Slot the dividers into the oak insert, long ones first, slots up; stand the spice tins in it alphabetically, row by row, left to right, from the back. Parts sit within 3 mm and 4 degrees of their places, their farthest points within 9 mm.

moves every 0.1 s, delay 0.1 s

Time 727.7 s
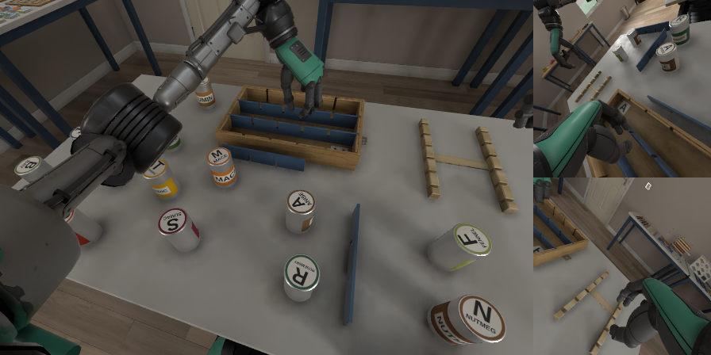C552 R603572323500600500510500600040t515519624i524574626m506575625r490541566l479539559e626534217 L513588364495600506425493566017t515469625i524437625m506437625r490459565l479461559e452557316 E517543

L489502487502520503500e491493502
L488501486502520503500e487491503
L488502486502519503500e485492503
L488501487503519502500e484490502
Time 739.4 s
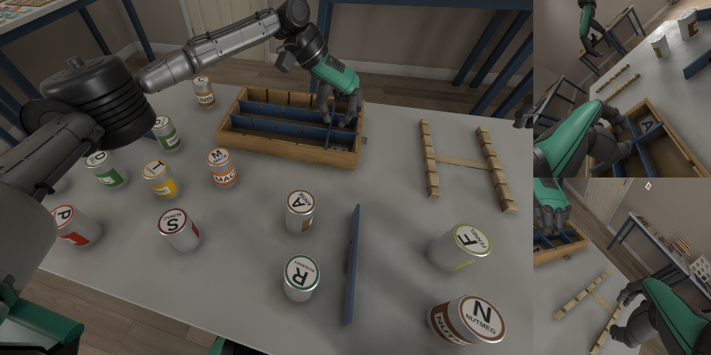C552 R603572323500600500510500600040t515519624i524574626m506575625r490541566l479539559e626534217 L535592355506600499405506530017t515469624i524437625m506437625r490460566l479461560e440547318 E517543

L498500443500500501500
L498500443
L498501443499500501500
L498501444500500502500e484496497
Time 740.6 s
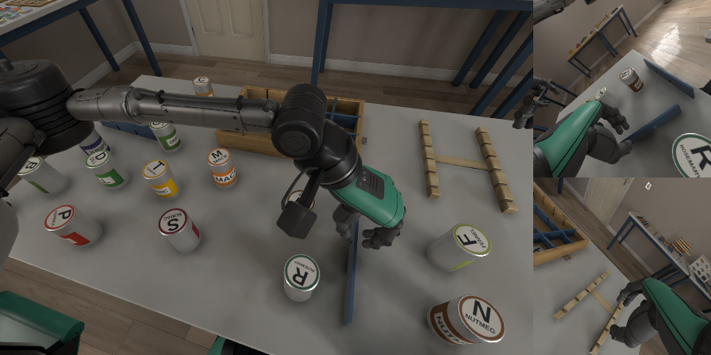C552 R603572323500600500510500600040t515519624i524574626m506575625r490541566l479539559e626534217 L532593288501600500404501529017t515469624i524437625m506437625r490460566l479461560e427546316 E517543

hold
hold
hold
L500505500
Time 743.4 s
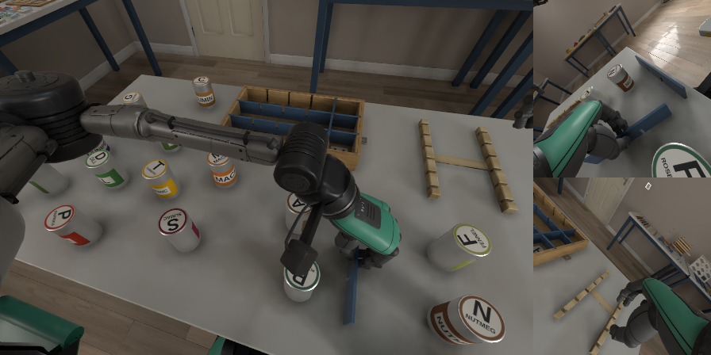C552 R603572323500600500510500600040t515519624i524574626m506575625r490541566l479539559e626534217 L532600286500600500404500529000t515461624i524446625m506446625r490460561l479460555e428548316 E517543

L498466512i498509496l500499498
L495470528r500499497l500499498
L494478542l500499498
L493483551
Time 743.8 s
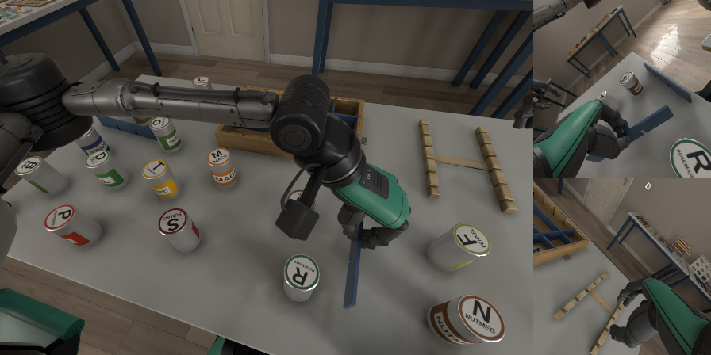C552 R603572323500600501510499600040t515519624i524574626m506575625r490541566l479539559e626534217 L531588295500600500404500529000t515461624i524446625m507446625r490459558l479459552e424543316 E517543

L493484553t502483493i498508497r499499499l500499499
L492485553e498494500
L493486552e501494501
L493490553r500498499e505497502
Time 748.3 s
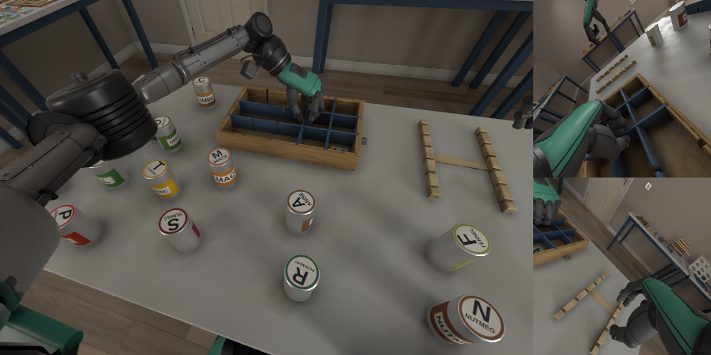C552 R603572323500600501510499600040t515519624i524574626m506575625r490541566l479539559e626534217 L520601372509600496405510529001t516461624i525445626m506446625r490457556l478458551e446551318 E517543

Lt500501499i501499499m500498499
Lt500502499i500498499m500498499
Lt500502500i500497500m500497500
Lt500508500i500492500m500492500r500502504l501502502
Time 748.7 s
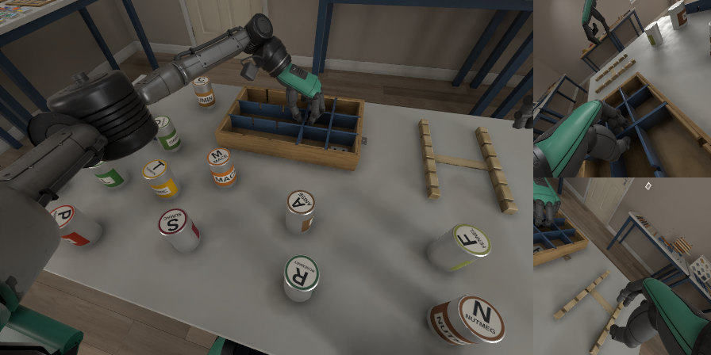C552 R603572323500600500510500600040t515519624i524574626m506575625r490541566l479539559e626534217 L520602372509600496405509529006t516464623i526443625m506443625r490457556l478458551e446551318 E517543

L500498499t500507501i499493501l501503503
L500493500i499495500r500502507l500501504
L500486500i498498500l500501503
L500478500m501500501
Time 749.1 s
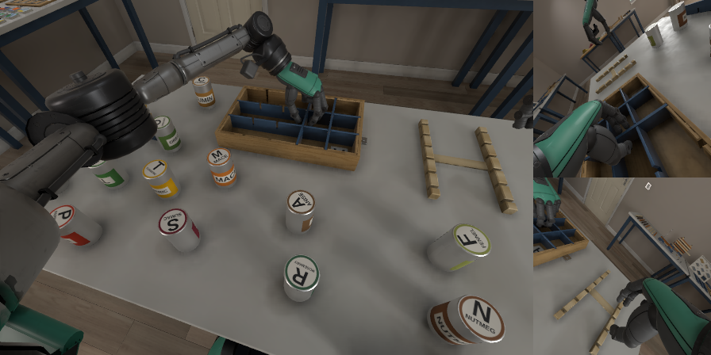C552 R603572323500600501510500600040t515519624i524574626m506575625r490541566l479539559e626534217 L520599372509600496405510529020t515471624i524436625m506436625r490459562l478461555e445550318 E517543

L500471500r500500502l500500502e496485503
L500463500r500500502l501500502e498481503
L500459501r500500502e500481502
L500465501r500500502l501500502
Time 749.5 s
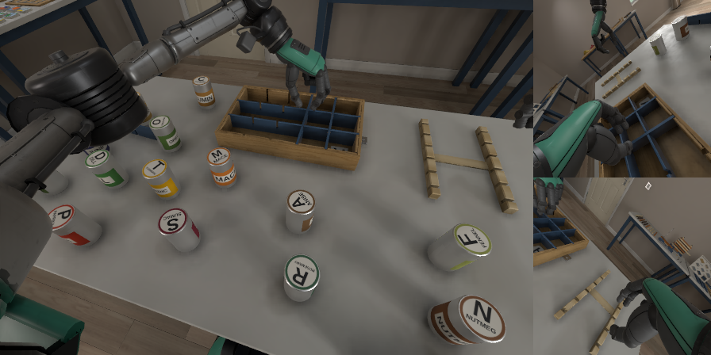C552 R603572323500600501510499600040t515519624i524574626m506575625r490541566l479539559e626534217 L520584372509600496405510529020t515471624i523436625m507436626r490459565l479461558e444543319 E517543

L500477500
L500487500
L500496500l500500501
hold
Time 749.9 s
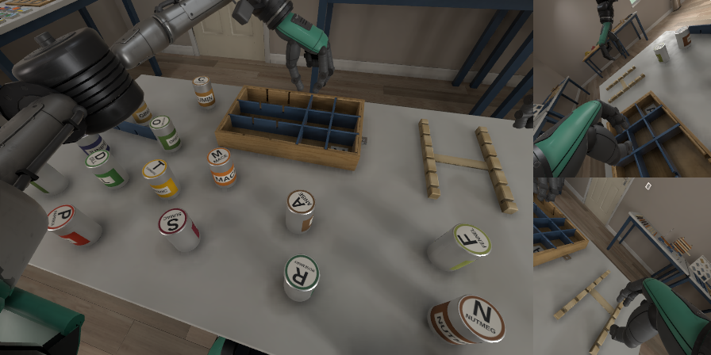C552 R603572323500600500510500600040t515519624i524574626m506575625r490541566l479539559e626534217 L520578373509600496405509529020t515471624i523436625m507436626r490459566l479461559e445540319 E517543

hold
B499501500
B492505500
B480511500
L498498498500500499500 B468518500
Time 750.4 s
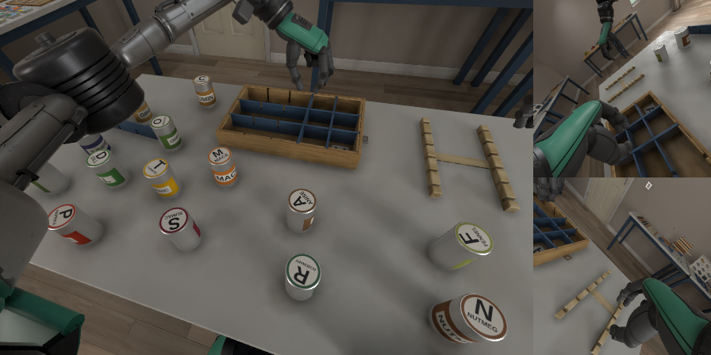C553 R603573323499600500510500600040t515519624i524574626m506575625r490541566l479539559e624534216 L520579372508600495405509529020t515471624i523436625m507436626r490459566l479461559e444540318 E517543

B464520499
L496496496 B469517499
B483510500
hold
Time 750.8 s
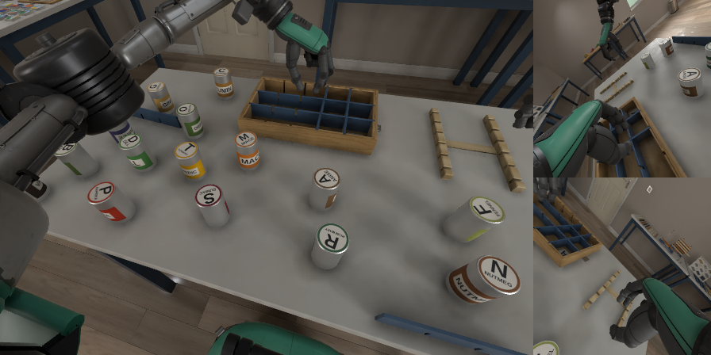C552 R603571323501600501510499600040t515519624i524574626m506575625r490541566l479539559e628534219 L521577373510599496405511529020t515471624i523436625m507436626r490459566l479461559e447541321 E517543

hold
hold
hold
hold
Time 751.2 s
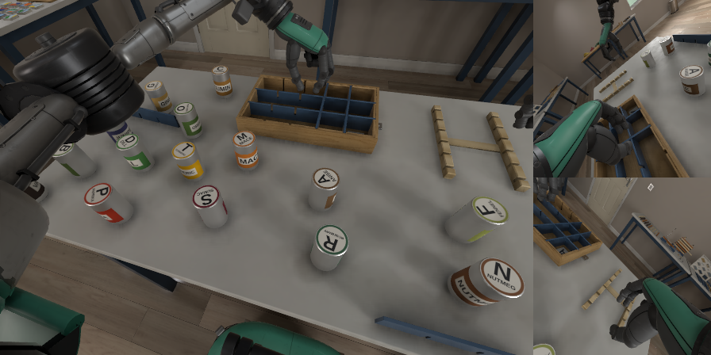C552 R603573323500600500510500600040t515519624i524574626m506575625r490541566l479539559e625534217 L520578372509599495405510529020t515471624i523436625m507436626r490459566l479461559e444540318 E517543

hold
hold
hold
hold
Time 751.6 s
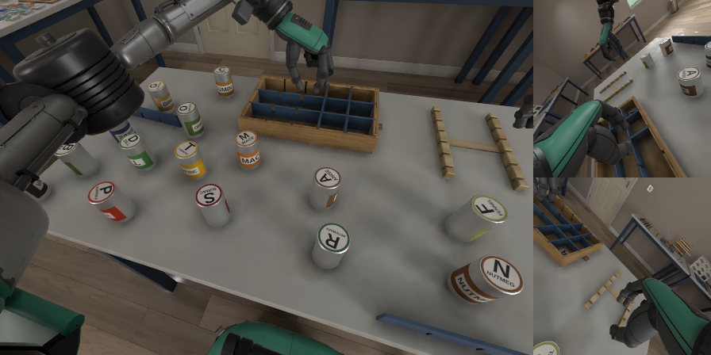C552 R603572323500600500510500600040t515519624i524574626m506575625r490541566l479539559e626534217 L520578373509599495405510529020t515471624i523436625m507436626r490459566l479461559e445540319 E517543

hold
R499490499
R499481500
R500470502
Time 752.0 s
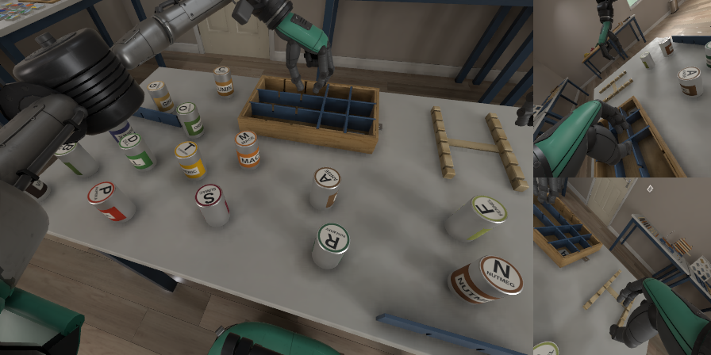C552 R603569323500600501510499600040t515519624i524574626m506575625r490541566l479539559e626533218 L520578373509599495405510529020t515471624i523436625m507436626r490459566l479461559e445540319 E517543

R499464502
R499467501501500500500
R499476501
R500487500
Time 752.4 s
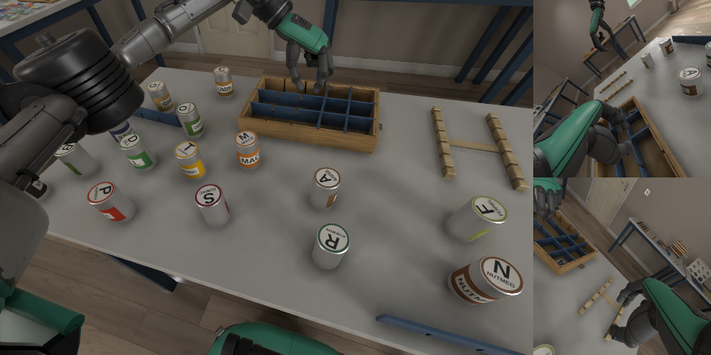C552 R603556324500600501510499600040t515519624i524574626m506575625r490541566l479539559e625531220 L520578373509599495405510529020t515471624i523436625m507436626r490459566l479461559e445540319 E517543

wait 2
R500500500
hold
R498500500500500501500
R496501499500500503500
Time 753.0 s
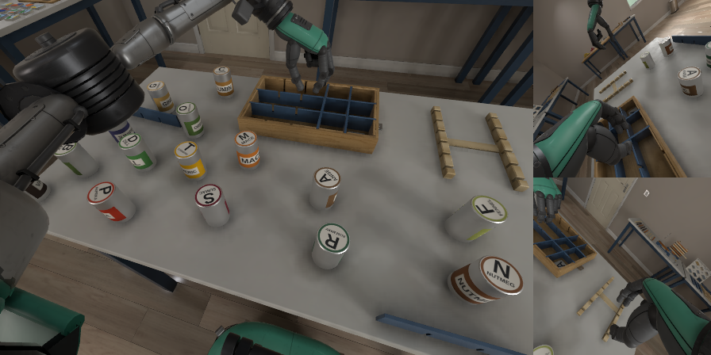C552 R602555324499600501510499600040t515519624i524574626m506575625r490541566l479539559e625530221 L520578373509599495405510529020t515471624i523436625m507436626r490459566l479461559e445540319 E517543

R492502499499500505500
R487503498499499507500
R482504497499499510500
R478505496499499514500
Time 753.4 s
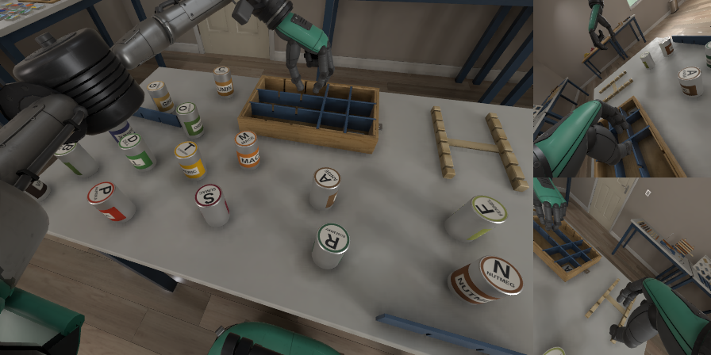C552 R597556323489599500509501600040t515519624i524574626m506575625r490541566l479539559e625531220 L520578373509599495405510529020t515471624i523436625m507436626r490459566l479461559e445540319 E517543

R474505495498500517500
R470504494497500519500
R467502492497500522500e500499496
R465499491496501525500e500499495
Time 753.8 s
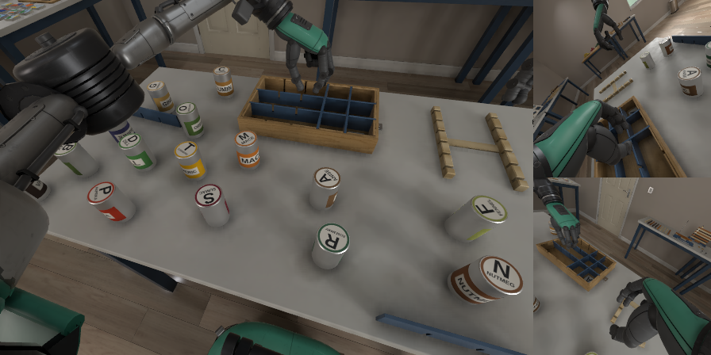C552 R583558320462592496508507599040t515519624i524574626m506575625r490541566l479539559e625532219 L520578373509599495405510529020t515471624i523436625m507436626r490459566l479461559e445540319 E517543

R463495490495502527500
R462493489493502529500
R462488489491503532500
R464484489490505534500
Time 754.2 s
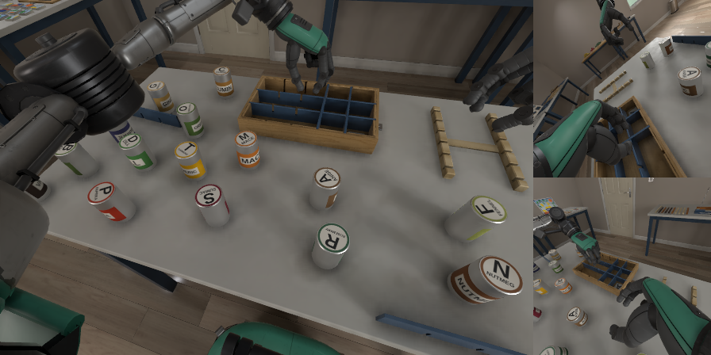C552 R566553316427568490506520598040t515519624i524574626m506575625r490541566l479539559e626534217 L520578373509599495405510529020t515471624i523436625m507436626r490459566l479461559e445540319 E517543

R467479490488507536500
R471475491485507538500
R476472494483508539500
R483470497481509540500
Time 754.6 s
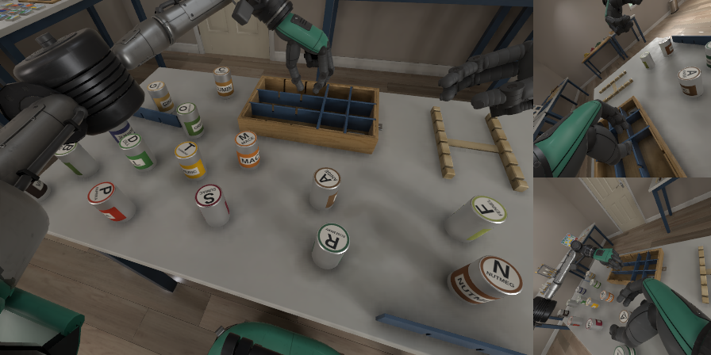C552 R553541313402518491500542591040t515519624i524574626m506575625r490541566l479539559e626536213 L520578373509599495405510529020t515471624i523436625m507436626r490459566l479461559e445540319 E517543

R490470500478510541500
R497472504475511541500
R505475508473512541500
R512479512472512542500
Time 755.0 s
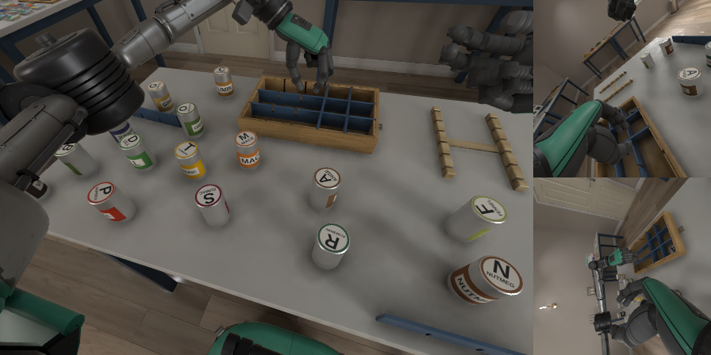C552 R552527315409459513480566572040t515519624i524574626m506575625r490541566l479539559e626537210 L520578373509599495405510529020t515471624i523436625m507436626r490459566l479461559e445540319 E517543

R519484518473514541500
R527487524474517538500
R533489529476520535500
R538494531477523530500
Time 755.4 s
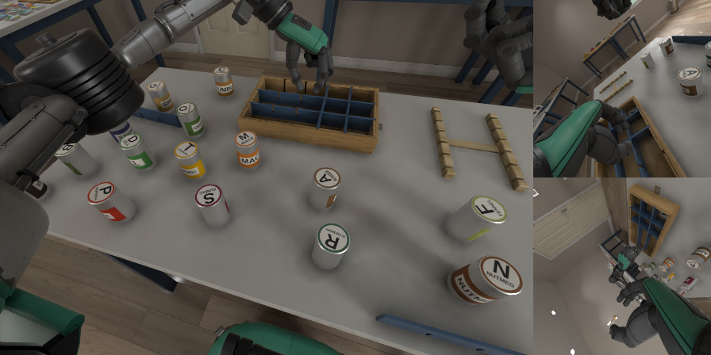C552 R564521327451431553455572553040t515519624i524574626m506575625r490541566l479539559e625538207 L520578373509599495405510529020t515471624i523436625m507436626r490459566l479461559e445540319 E517543

R538503528476525525500
R536513522473524522500
R530524515470520520500e499497504
R521533506467516517500e500501504
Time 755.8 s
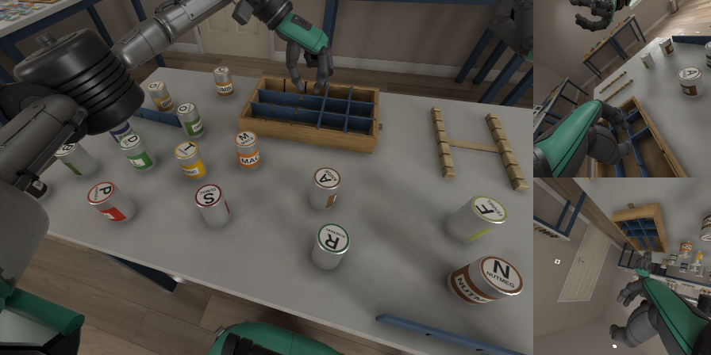C552 R581527338496449586447574541040t515519624i524574626m506575625r490541566l479539559e626537208 L520578373509599495405510529020t515471624i523436625m507436626r490459566l479461559e445540319 E517543

R510542496464512515500
R501542486464508513500
R492543476463504512500
R485541467463500510500
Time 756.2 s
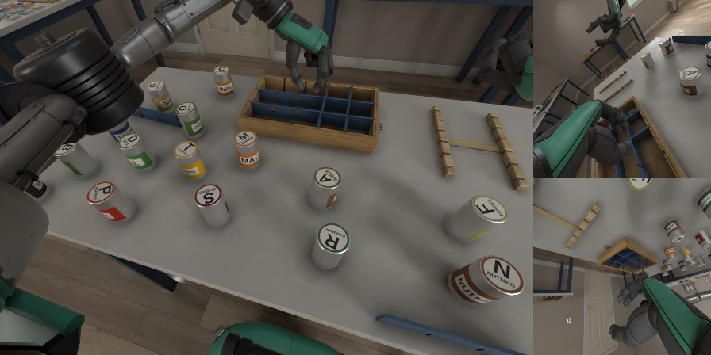C552 R583547332512501599435576507041t515519624i524574626m506575625r490541566l479539559e626537209 L520578373509599495405510529020t515471624i523436625m507436626r490459566l479461559e445540319 E517543

R479536460464497509500
R475530454465493508500
R474522450466490507500e500503506
R475515447468487506500e500504506
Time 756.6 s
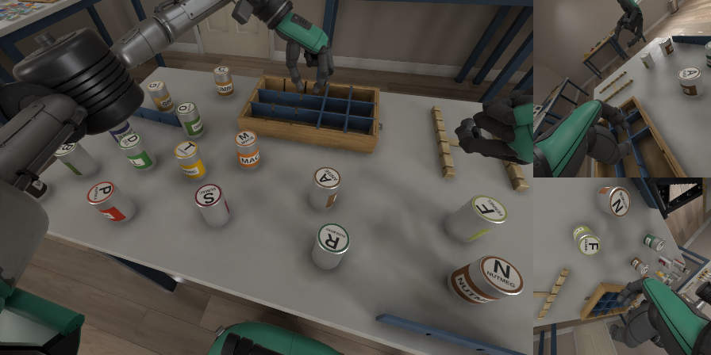C552 R572562312500550586429561464041t515519624i524574626m506575625r490541566l479539559e626536210 L520578373509599495405510529020t515471624i523436625m507436626r490459566l479461559e445540319 E517543

R477509445471485505500
R479503446474484504500
R483498448476484504500
R487495451478484503500
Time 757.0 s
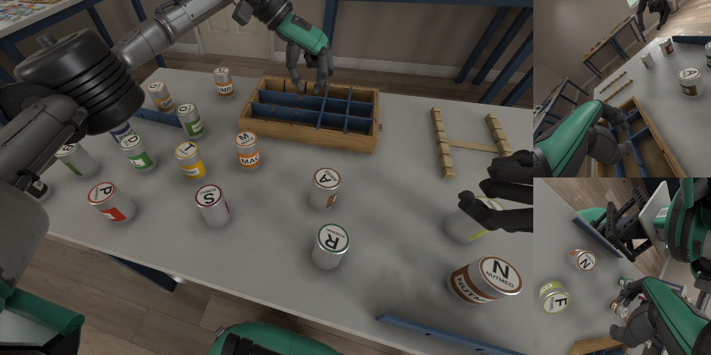C552 R562565288479578558439536430041t515519624i524574626m506575625r490541566l479539559e626537210 L520578373509599495405510529020t515471624i523436625m507436626r490459566l479461559e445540319 E517543

R491492455481484503500
R494490459483484503500
R496489464485485503500
R498490470488487502500
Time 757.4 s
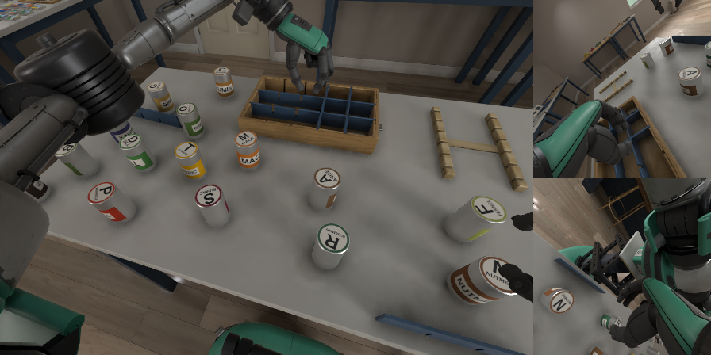C552 R559561269464588531457514411041t515519624i524574626m506575625r490541566l479539559e626537211 L520578373509599495405510529020t515471624i523436625m507436626r490459566l479461559e445540319 E517543

R500491475490489502500
R501492480492491501500
R501493485494493501500
R501495490496495501500
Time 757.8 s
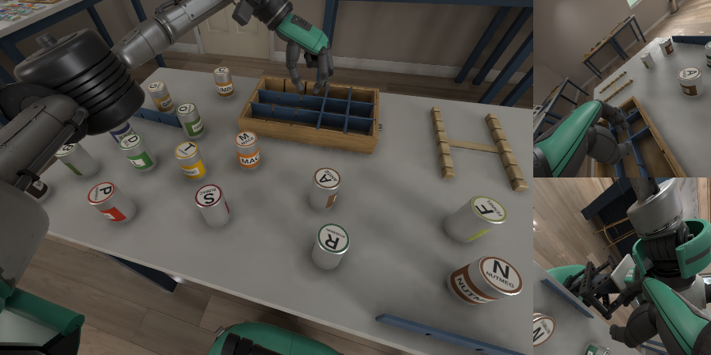C552 R559557259459590515470502405041t515519624i524574626m506575625r490541566l479539559e626537211 L520578373509599495405510529020t515471624i523436625m507436626r490459566l479461559e445540319 E517543

R500498495
R500499498499499500500
hold
hold
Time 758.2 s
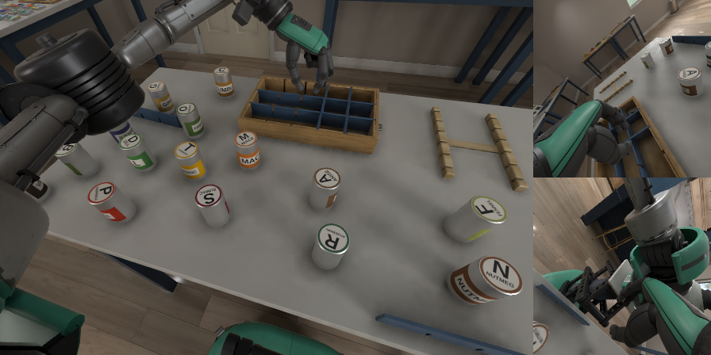C552 R559556258458590512472500404041t515519624i524574626m506575625r490541566l479539559e626537212 L520578373509599495405510529020t515471624i523436625m507436626r490459566l479461559e445540319 E517543

R500501500t500502500i500499500 L499500500m500501500
R500508500t500507500i500493500m500494500 L492500501499497500500t500497499m500502499
R500516500t500511500i500489500m500488500 L484500502498493501500t500493498i500503499m500504498r500500498l500500499
R499527501t500504499i499498499m500498499r500500499 L472501504497488501500t500499500i500501500m500501500r500501500l501500500
R499536501t501510498i499495499m500496499r500500498l500501498 L464502505496485502500t500495499i500502499m500502499r500500499l500500499
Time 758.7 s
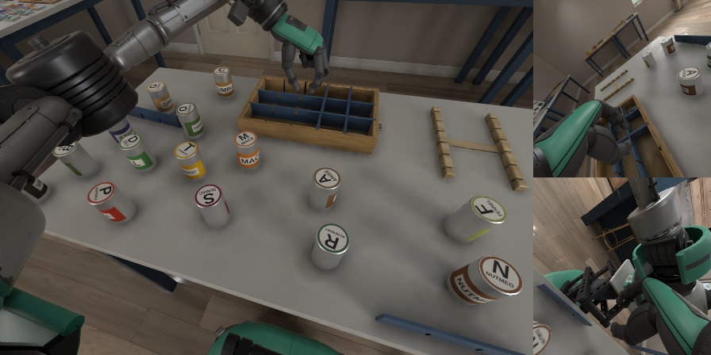C552 R559561258458590512472500404025t515527624i524566626m506567625r490541566l479539559e626538210 L516578373509599494403510522014t516467623i523437625m507439624r490460565l479461559e438541318 E517543

R500543501t500503500i500497500m500496500r500499500l501500500 L458502506495483502500t501491498i499504499m499504499r500500497l500500498
R500545501t500502500i500497500m500497500 L457501506495482501500t501489497i499505499m499505498l501500497
R500544501501500500500t501507498i499495499m500495499r500500498l500500499 L456502506495482501500t499506501i500499501m500497501r500500501l500500501e462499488
R500540501t500499500i500499500m500500501r500501500l500500501 L457501507495482501500t499510503r500500502l500500502e465497487
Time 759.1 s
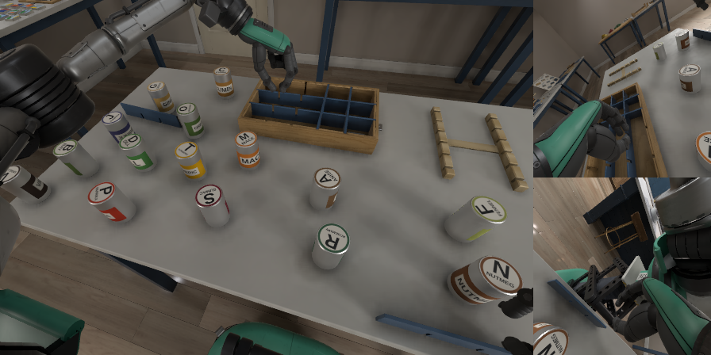C552 R559580258458590512472500404018t515531624i524564625m506564625r490540566l479539559e625540207 L498579376509599490400508496002t516458621i523441624m506443623r490460563l479461557e421542314 E517543

R500531501t500504499i500497499m500497499r500500499l500500499 L457502507495482500500e468499486
R500521501t499496502i501501501m500500501r500500502l500500501 L457502506495482500500r500500501l500500501e470500485
R500510500t500501500i500499500m500498499r500500501 L456501506495482500500r500500501e472499484
Rt501507498i499496499m500496499r500500498l500501499 L456502506494482499500e475499484
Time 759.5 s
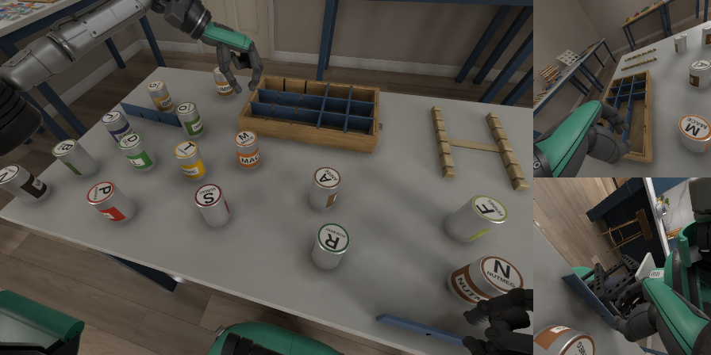C552 R559592259458590512472500404014t515533624i524562625m506562625r490540566l479539559e625542207 L480580378511598485405506469017t515469625i523438625m506438625r490460565l478461559e408542308 E517543

Rt500498500i500501500m500501500r499500500l500500501 L456502507495482499500
Rm500502501r500500501 L456502506495482499500
Rt499494502 L456502506495482498500
L456502506495482498500
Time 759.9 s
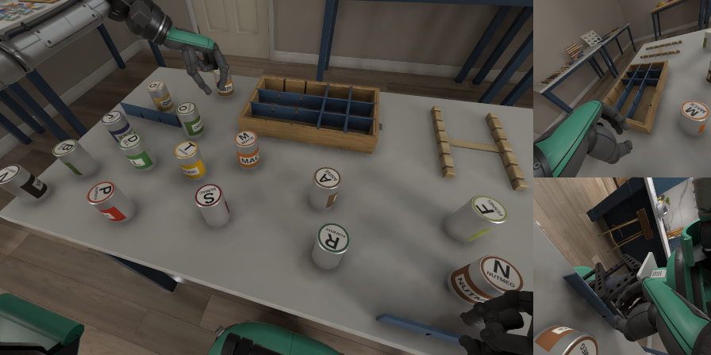C552 R559592259458590513472500404015t515532624i523562625m506562625r490540566l478539560e625542207 L461581381518597482417505445017t515469625i523438625m506437625r490460566l478461559e399542301 E517543

L456502506495482498500
L456502506496482498500
L456502506496482497500
L456502506496482497500
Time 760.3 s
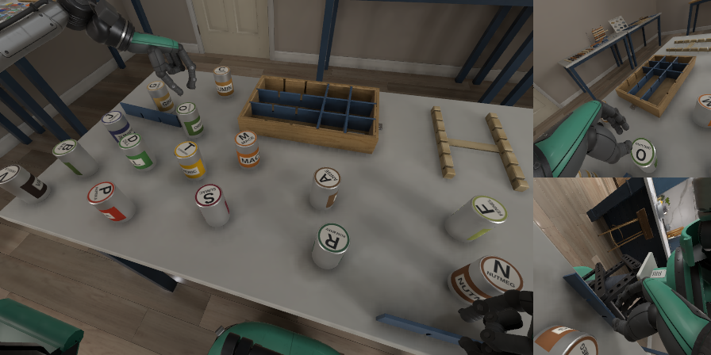C552 R559592259458590513472500404017t515530624i524563625m506563625r490540566l478539560e625542207 L443582384526595481435503424017t515469625i523438625m506437625r490460566l478461559e392541294 E517543

L456502505496482497500
L456502505497482497500
L457502506497482496500e491495488
L460502505497483496500
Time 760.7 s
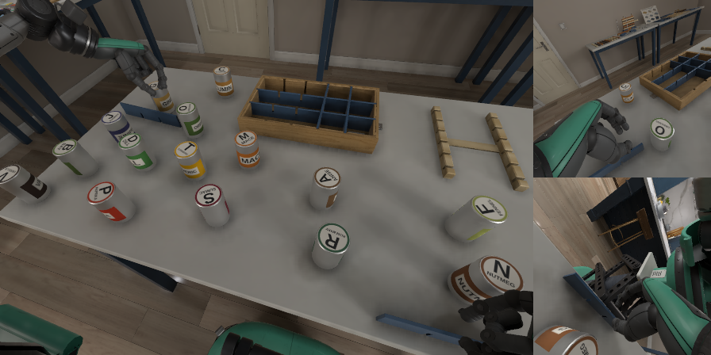C552 R559592259458590513472500404017t515530625i524563625m506563625r490540566l478539560e625542207 L424582386536592484457501409017t515469625i523438625m506437625r490460566l478461559e388540289 E517543

L468501504498487497500
L477501502499491498500
L489501501
L497500500500498500500
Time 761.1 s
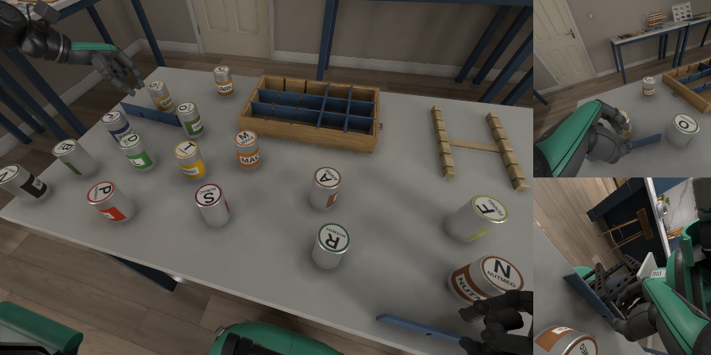C552 R559592258458590513472500404017t515530625i524563625m506563625r490540566l478539560e625542207 L412583388542590489474500403017t515469625i523438625m506437625r490460566l478461559e386539287 E517543

hold
hold
R500506498
R501512496500499500500
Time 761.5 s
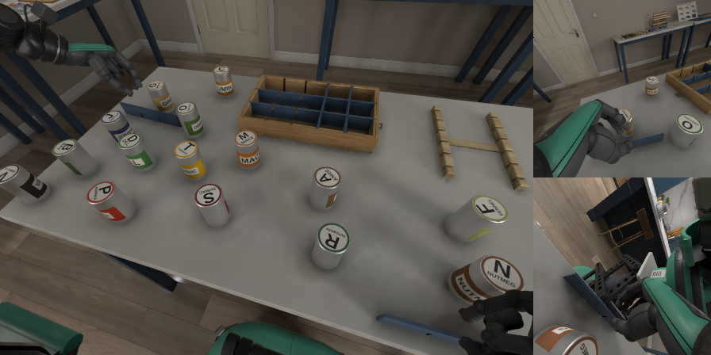C552 R559592258458590513472500404017t515530625i524563625m506563625r490540566l478539560e625542207 L412583388542590489475500403017t515469625i523438625m506437625r490460566l478461559e386539287 E517543

R501517495
R501519497
R500517499
R500513499
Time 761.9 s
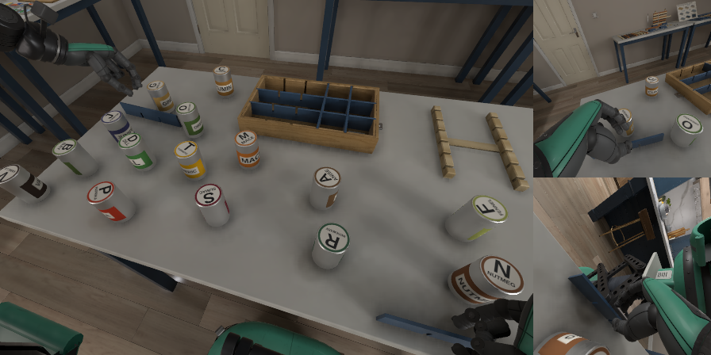C552 R559599257458590512472500404017t515530625i524563625m506563625r490540566l478539560e625543206 L412583388542590489475500403017t515469625i523438625m506437625r490460566l478461559e386539287 E517543

R500507500
hold
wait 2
Rt500506500i500496500m500495500
hold
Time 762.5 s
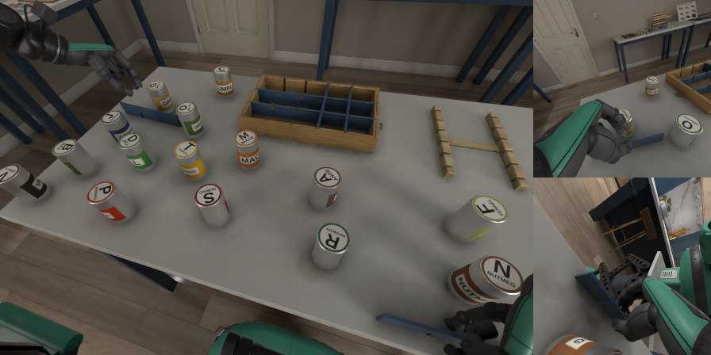C552 R559602257458590512472500404017t515531625i524563625m506563625r490540566l478539560e625544206 L412583388542590489475500403017t515469625i523438625m506437625r490460566l478461559e386539287 E517543

Rt500506500i500496500m500495500
Rt500505500i500496500m500495500
Rt500505500i500496500m500495500
Rt500505500i500495500m500495500
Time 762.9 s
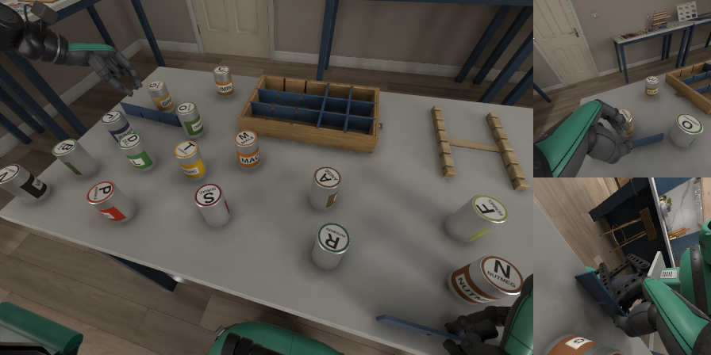C552 R559602257458590512472500404004t515538625i524557625m506556626r490540566l478539560e625544206 L412583388542590489475500403017t515469625i523438625m506437625r490460566l478461559e386539287 E517543

Rt500500499i500495500m500500499
Rt500504499i500499500m500498499
Rt501509497i499499499m500496498r500500499l501500499
Rt501514496i499498498m499494498r500500497l501500497
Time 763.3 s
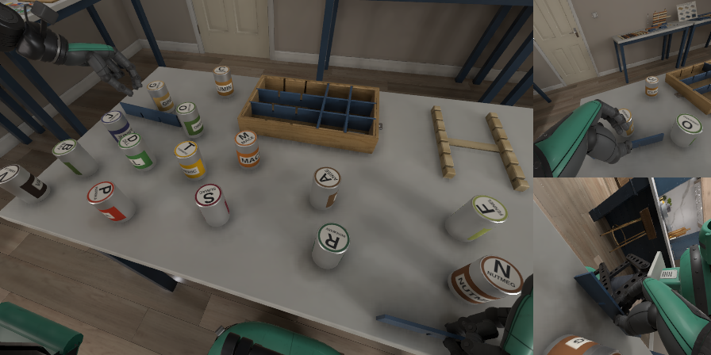C552 R559602257458590512472500404002t515538625i524555626m507555626r490540566l478539560e625544206 L412583388542590489475500403017t515469625i523438625m506437625r490460566l478461559e386539287 E517543

Rt501512496i499496498
Rt501511497r500500497l501500497
Rr500500497l501500497
hold
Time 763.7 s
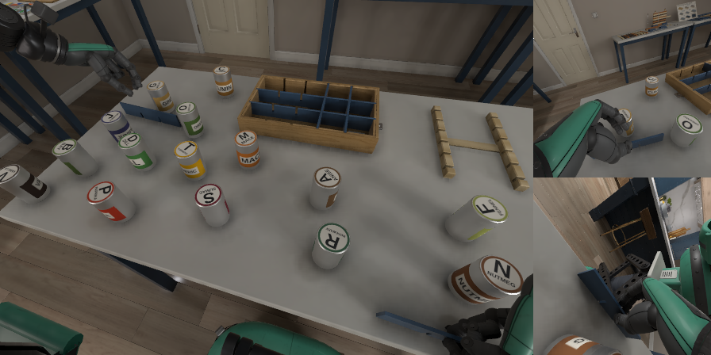C552 R559602257458590512472500404001t515539625i524556625m506555626r490540563l479539556e625544206 L412583388542590489475500403017t515469625i523438625m506437625r490460566l478461559e386539287 E517543

Rr500500497l500500498
R500495500t501515494i498493497m500492496r500500497l500500498
R500487499t502520492i498490496m500490495
R499475503500501500500r499501498l500501498
